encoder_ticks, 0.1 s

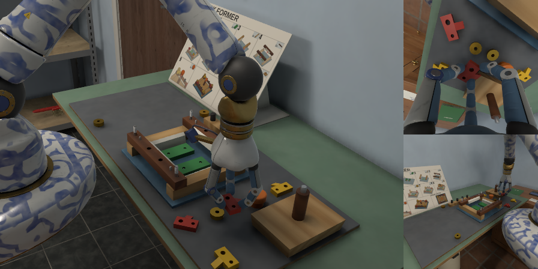R joints -7 42 -53 112 44 49 -69, 413 -241 83, 0 -1 -100, 100 -2 0, 32, tips 0 -21 148, 22 15 148, -20 12 148. Torso joints 580. Base. Camera 1 -744 609, 48 71 -51, 84 -54 3
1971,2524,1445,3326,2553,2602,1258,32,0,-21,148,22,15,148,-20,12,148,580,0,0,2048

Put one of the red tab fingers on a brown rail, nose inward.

1857,2461,1397,3387,2510,2609,1324,17,0,-13,145,20,11,146,-16,6,146,580,0,0,2048
